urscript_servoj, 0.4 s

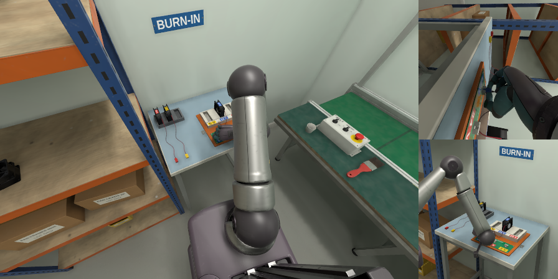R joints 11 55 -25 107 -85 -86 -36, 530 -53 23, 77 24 -59, -18 97 15, 1, tips 14 36 105, 18 59 109, 7 45 63, -10 43 56, -21 41 51. Torso joints 630. Base. Camera 12 134 707, 57 -15 -80, -26 -97 0
servoj([0.1957, 0.9535, -0.4395, 1.8741, -1.4838, -1.4943, -0.6289])
rq_move(252)
set_thumb([0.014, 0.036, 0.105])
set_index([0.018, 0.059, 0.109])
set_middle([0.007, 0.045, 0.063])
set_ring([-0.010, 0.043, 0.056])
set_little([-0.021, 0.041, 0.051])
set_torso([0.630])
set_base([0.000, 0.000, 0.0000])

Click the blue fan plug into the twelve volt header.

servoj([0.1804, 0.9437, -0.4450, 1.8795, -1.4809, -1.4674, -0.6354])
rq_move(254)
set_thumb([0.021, 0.059, 0.089])
set_index([0.024, 0.033, 0.090])
set_little([-0.022, 0.042, 0.052])
set_base([0.000, 0.000, -0.0004])
